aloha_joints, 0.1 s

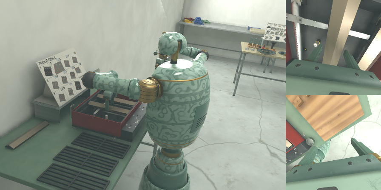R joints 124 81 -106 119 137 -118 78, 390 -395 240, 1 0 -100, -1 -100 0, 110. L joints 99 25 -105 100 114 -90 122, 463 86 95, 0 0 -100, 33 -94 -1, 70. Torso joints 308. Base. Camera -605 1253 925, 52 -75 -42, -79 -60 10
[1.721, 0.433, -1.841, 1.752, 1.989, -1.563, 2.122, 0.63, 2.171, 1.417, -1.856, 2.076, 2.398, -2.062, 1.357, 1.00, 0.308, 0.000, 0.000, 0.000]

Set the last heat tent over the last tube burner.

[1.771, 0.501, -1.828, 1.809, 2.043, -1.600, 2.077, 0.63, 2.172, 1.416, -1.856, 2.077, 2.399, -2.062, 1.359, 1.00, 0.308, 0.000, 0.000, 0.000]
